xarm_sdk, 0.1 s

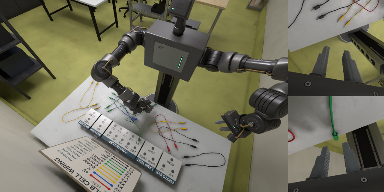R 319 -6 59, -65 27 -71, -38 -93 0, 26. L 406 396 330, -19 -21 -96, -50 -82 28, 26. Base. Camera 787 137 946, -49 -22 -84, -45 89 3
right.set_servo_cartesian([319.1, -6.3, 59.4, -179.6, 45.0, -22.0])
right.set_gripper_position(201)
left.set_servo_cartesian([406.0, 396.4, 329.9, 163.9, 3.0, -32.1])
left.set_gripper_position(203)
base.move(0.0, 0.0, 0.0)

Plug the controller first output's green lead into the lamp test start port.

right.set_servo_cartesian([312.0, -3.7, 55.2, -179.7, 45.0, -22.5])
left.set_servo_cartesian([406.2, 396.4, 329.8, 163.9, 3.0, -32.1])
